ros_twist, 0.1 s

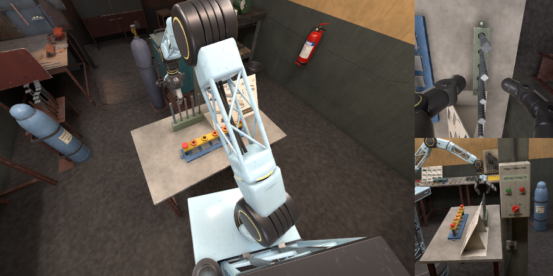R 799 220 287, 5 2 -100, 96 29 6, 52, tips 0 -39 175, 30 125 157, 0 36 178, -30 125 157. Camera 11 189 929, 57 -12 -82, -20 -98 0

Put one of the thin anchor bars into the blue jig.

twist: {linear: {x: 0.010, y: 0.000, z: -0.111}, angular: {x: 0.00, y: 0.00, z: 0.00}}
gripper: {position: 0.036}
thumb: {thumb_x: 0.000, thumb_y: 0.034, thumb_z: 0.000}
index: {index_x: 0.000, index_y: 0.000, index_z: 0.000}
middle: {middle_x: 0.000, middle_y: -0.039, middle_z: 0.000}
ring: {ring_x: 0.000, ring_y: 0.000, ring_z: 0.000}
